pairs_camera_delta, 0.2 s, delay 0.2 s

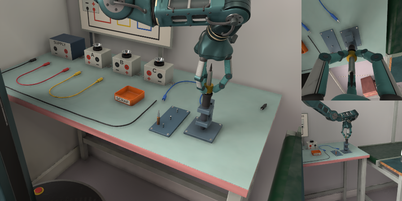R 162 -40 787, -2 86 51, 25 50 -83, 22, tips 0 -19 152, 17 10 153, -16 9 153. Camera 1320, 2 -86 -51

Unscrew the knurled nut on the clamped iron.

position x=+0 y=-3 z=-2 rotation rx=-0.3 ry=+6.6 rz=+3.4 grip=+2 thumb thumb_x=+0 thumb_y=-2 thumb_z=+0 index index_x=+1 index_y=+1 index_z=+0 middle middle_x=-1 middle_y=+1 middle_z=+0
